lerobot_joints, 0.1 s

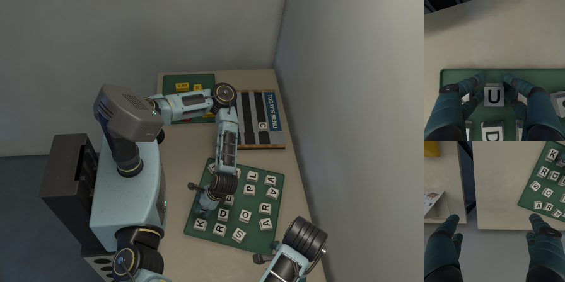R joints 120 60 -95 106 111 -106 -42, 427 -263 302, 0 0 -100, 0 100 0, 112, tips 19 -66 131, 19 66 131, -19 66 131, -19 -66 131. L joints 82 26 -106 122 95 -83 -15, 232 64 32, -35 13 -93, 35 94 0, 28, tips 19 22 131, 19 -22 131, -19 -25 131, -19 25 131. Torso joints 683. Base. Camera 225 -491 1162, 5 60 -80, 100 -8 0
{"right_j1.pos": 120.5, "right_j2.pos": 60.0, "right_j3.pos": -95.5, "right_j4.pos": 105.8, "right_j5.pos": 110.7, "right_j6.pos": -105.9, "right_j7.pos": -42.0, "right_grip.pos": 100, "right_thumb_x.pos": 18.6, "right_thumb_y.pos": -65.9, "right_thumb_z.pos": 131.1, "right_index_x.pos": 18.6, "right_index_y.pos": 65.8, "right_index_z.pos": 131.2, "right_middle_x.pos": -18.6, "right_middle_y.pos": 65.7, "right_middle_z.pos": 131.2, "right_ring_x.pos": -18.6, "right_ring_y.pos": -65.7, "right_ring_z.pos": 131.2, "left_j1.pos": 82.3, "left_j2.pos": 26.1, "left_j3.pos": -105.7, "left_j4.pos": 122.1, "left_j5.pos": 95.2, "left_j6.pos": -83.0, "left_j7.pos": -15.2, "left_grip.pos": 25, "left_thumb_x.pos": 18.6, "left_thumb_y.pos": 21.8, "left_thumb_z.pos": 131.1, "left_index_x.pos": 18.6, "left_index_y.pos": -22.1, "left_index_z.pos": 130.9, "left_middle_x.pos": -18.6, "left_middle_y.pos": -24.6, "left_middle_z.pos": 131.4, "left_ring_x.pos": -18.6, "left_ring_y.pos": 24.6, "left_ring_z.pos": 131.2, "t1.pos": 683.0, "forward.pos": 0.0, "left.pos": 0.0, "turn_left.pos": 0.0}

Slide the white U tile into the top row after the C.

{"right_j1.pos": 120.5, "right_j2.pos": 60.0, "right_j3.pos": -95.5, "right_j4.pos": 105.8, "right_j5.pos": 110.7, "right_j6.pos": -105.9, "right_j7.pos": -42.0, "right_grip.pos": 100, "right_thumb_x.pos": 18.6, "right_thumb_y.pos": -65.8, "right_thumb_z.pos": 131.2, "right_index_x.pos": 18.6, "right_index_y.pos": 65.7, "right_index_z.pos": 131.2, "right_middle_x.pos": -18.6, "right_middle_y.pos": 65.7, "right_middle_z.pos": 131.2, "right_ring_x.pos": -18.6, "right_ring_y.pos": -65.7, "right_ring_z.pos": 131.2, "left_j1.pos": 82.3, "left_j2.pos": 26.1, "left_j3.pos": -105.7, "left_j4.pos": 122.1, "left_j5.pos": 95.2, "left_j6.pos": -83.0, "left_j7.pos": -15.2, "left_grip.pos": 15, "left_thumb_x.pos": 18.6, "left_thumb_y.pos": 17.9, "left_thumb_z.pos": 129.2, "left_index_x.pos": 18.6, "left_index_y.pos": -15.4, "left_index_z.pos": 128.0, "left_middle_x.pos": -18.6, "left_middle_y.pos": -14.6, "left_middle_z.pos": 128.4, "left_ring_x.pos": -18.6, "left_ring_y.pos": 14.6, "left_ring_z.pos": 128.2, "t1.pos": 683.0, "forward.pos": 0.0, "left.pos": 0.0, "turn_left.pos": 0.0}
